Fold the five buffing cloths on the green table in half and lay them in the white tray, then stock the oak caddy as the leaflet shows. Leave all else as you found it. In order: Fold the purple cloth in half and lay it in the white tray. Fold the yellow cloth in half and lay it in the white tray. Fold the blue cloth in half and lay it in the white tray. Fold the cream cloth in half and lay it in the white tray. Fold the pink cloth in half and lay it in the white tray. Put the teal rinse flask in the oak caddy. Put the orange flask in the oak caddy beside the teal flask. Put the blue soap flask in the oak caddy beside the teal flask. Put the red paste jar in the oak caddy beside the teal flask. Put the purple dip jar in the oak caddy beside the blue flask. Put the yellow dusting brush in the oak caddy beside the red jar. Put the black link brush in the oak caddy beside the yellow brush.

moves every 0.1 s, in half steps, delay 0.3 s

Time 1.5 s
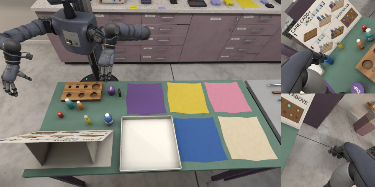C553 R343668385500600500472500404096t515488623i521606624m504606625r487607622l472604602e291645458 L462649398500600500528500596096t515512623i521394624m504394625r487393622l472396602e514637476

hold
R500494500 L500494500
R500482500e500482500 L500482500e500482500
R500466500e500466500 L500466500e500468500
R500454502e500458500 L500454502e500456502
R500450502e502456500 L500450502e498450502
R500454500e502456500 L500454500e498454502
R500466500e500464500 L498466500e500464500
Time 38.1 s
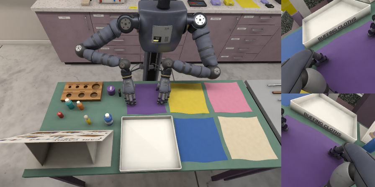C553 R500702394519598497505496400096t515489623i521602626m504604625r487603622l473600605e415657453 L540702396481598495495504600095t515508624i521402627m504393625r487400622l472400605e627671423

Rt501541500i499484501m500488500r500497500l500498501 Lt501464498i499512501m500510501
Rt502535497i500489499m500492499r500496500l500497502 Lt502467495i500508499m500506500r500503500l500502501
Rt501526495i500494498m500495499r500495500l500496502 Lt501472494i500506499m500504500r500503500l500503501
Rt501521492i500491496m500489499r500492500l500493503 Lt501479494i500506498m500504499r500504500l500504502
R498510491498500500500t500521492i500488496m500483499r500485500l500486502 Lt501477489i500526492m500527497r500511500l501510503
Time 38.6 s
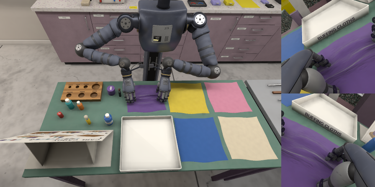C553 R500701395519598498506497400054t516515628i520579628m504589625r487596622l473597606e415657453 L540701398481598497495502600055t516484628i520419629m504408626r487402622l472402606e627671423

Rt500512495i500485497m500478499r500485500l500485501 Lt501487493i500521493m500523498r500513500l501512502
Rt499494502i501498501m500490501r500492500l499496500 Lt499505501i500505498m499512500r500507500l500506501
Rt498472505i501518502m500511501r500503500l500507500 Lt498532507i500481502m499490501r500497500l500497500
Rt498461504i501530501m500518501r500510500l501511499 Lt498545507i500470502m500482502r500494500l500493499
Rt499469501i500524500m500517501r500511500l501510498 Lt499537503i500474501m500482502r500494500
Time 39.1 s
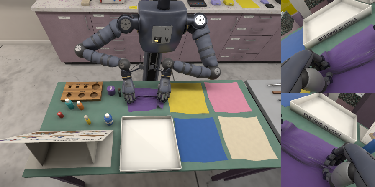C553 R500701393519598497506496400008t517542620i520562624m504570624r488582622l473579609e415657453 L540701395481598495495505600003t517452618i521438624m505430624r488414622l473415609e627671423

Rt499477500m500519500r500508499l500506498 Lt499530500m500481500l500497499
Rt499481499m500515499r500503499 Lt498528498r500499500
Rt499482499i500501500m500513499r500501500 Lt498527497m500491499
Rt499482498m500501500 Lt498526497m500501500
Rt499485498m500495501 Lt497521497m500504501
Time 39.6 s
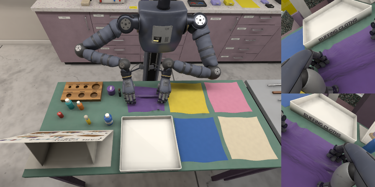C553 R500701393519598497506496400066t515510625i521591625m504592625r488593622l473594607e414656453 L540701395481598495494504600062t517485625i521408626m504408625r487407622l473409609e627671423

Rt499498500i500498500r500498500l500498501 Lt498503500i500502500m500506501r500502500l500501500
Rt500507501 Lt500490502
Lt501488502
Rt500508501m500495500 Lt501492502m500506501
Rt500507500m500495500 Lt501496501m500505500
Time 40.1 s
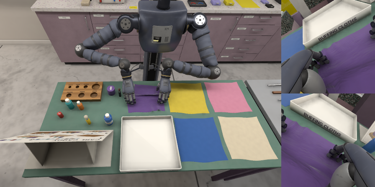C553 R500701394519598497506496400086t515494624i521591625m504599625r488592622l472593608e414657453 L540701396481598495495504600090t514510623i521409626m504402625r488408622l472407608e627671423

hold
R500506498m500495500 Lt501487502i500503500m500502500r500502500l500502501
Lt501471501i500512500m500507500
Rm500495501 Lt502456497i500519499m500511500r500502500
Rt500512501i500496500m500498500r500496500l500497501 Lt503453495i500519498m500513500r500503500l500502501
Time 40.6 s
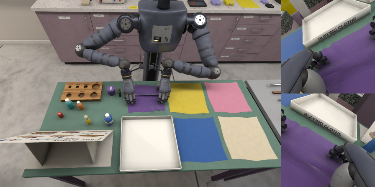C553 R500701394519598498506496400079t515499624i521590625m504596625r488591622l472592608e414657453 L540701396481598495495504600085t515506624i521410626m504403625r488409622l472408608e627671423

Rt501525500i500488500m500494500 Lt503458491i500516497m500513499r500507500l500506501
Rt502538496i500482499m500490500r500496500l500497501 Li500514497m500516499r500515500l500514500
Rt502538495i500484499m500489500r500497500l500497500 Lt498531504i500482501m499500501r500502500l500501500
Rt501526495i500489498m500488499r500492500l500492500 Lt497539507i501473502m499492501r500496500l500494499
Rt499479502i500510500m499494500r500497500l500497500 Li500477502m499486502r499494500l501492500
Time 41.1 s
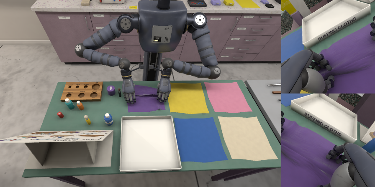C553 R500701394519598498506497400066t515507625i521582626m504592625r488588622l472589609e414657453 L540701396481598495495504600017t518458619i521434623m505417624r488414621l472414610e627671423

Rt498467504i500518501m499501501r500504500l500503500 Lt499520501i500492500m499488501
R500500500500500500500r500507500 L500500500500500500500t498519500m499491500l500499500
Rt499483501m499505501 Lt498519499l500498500
Rt499488500m500503500r500502500l500502499 Lt498515499m500499500
Rt500491500i500501500r500499500l500502499 Lt499509499m501504500
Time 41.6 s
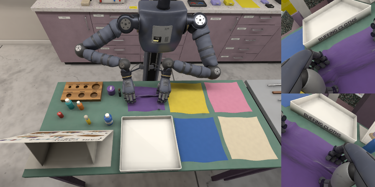C553 R500701393519598497506496400052t516517624i521584625m504585625r488586622l472587609e415657453 L540701396481598495494504600059t516485624i521411625m504411625r487411622l473411609e627671423

Rt500492499m500500499 Lt499505499m501505500
Lt500501500
Rl500501500 Lt500496500m500503500
Rt499497500 Lt501493501
Rt499502500i500499500m500499500r500495500l500496501 Lt501492501i500502500m500503500r501502500l499500500
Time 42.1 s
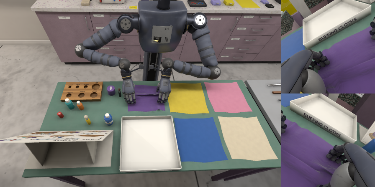C553 R500701393519598497506496400070t515503624i521588625m504589625r488589622l472590608e415657453 L540701395481598495495504600077t514503623i521411625m504410625r487411622l473411609e627671423

Rt500513501i500494500m501497500r500494500l500494501 Lt501492501m500502500
Rt501526499i500488500m501493500 Lt501485501i500507500m500503500r500507500l500505500
Rt502534496i500484499m500491499r500497500l500497500 Lt501471498i500515499m500507499l500504500
Rt500497500i500504500m500501501r500503500l500501500 Lt502466495i500518499m500510499r500506500l500504499
Rm500504501l500504500 Lt499506499i500494500m500498500r500497500l499492498
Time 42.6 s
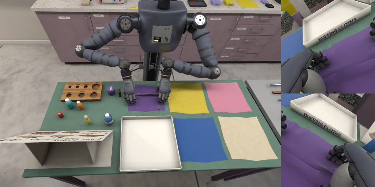C553 R500701394519598497506496400065t515506624i521585625m504587625r488584622l472586609e415657453 L540701396481598495495504600068t515496624i521413625m504413625r488413622l473413610e627671423

Rm500506501r500505500 Lt499520501r500495500l499493498
Rt499488500
Rt499491500r500501500 Lt500511500i500496500
Rt499491499 Lt500507500
Lt500506500
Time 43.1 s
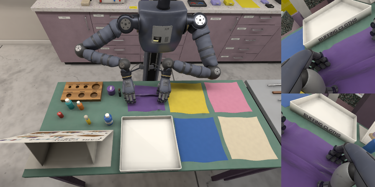C553 R500701393519598497506496400059t516512625i521586625m504586626r488587622l472589609e415657453 L540701395481598495494504600056t515486624i521416625m504415625r487414622l472412609e627671423

Rt499493499
Rt500503500i500498500m500499500r500494500l500495500 Lt499500500i500502500m500502500r500502500l500501500
Rt501517500i500492500m500496500
Rt502530497i500486499m500492499l500496499 Lm500501500l500501500
Rt502534494i500484498m500490498r500497500l500498499 Lt499499500
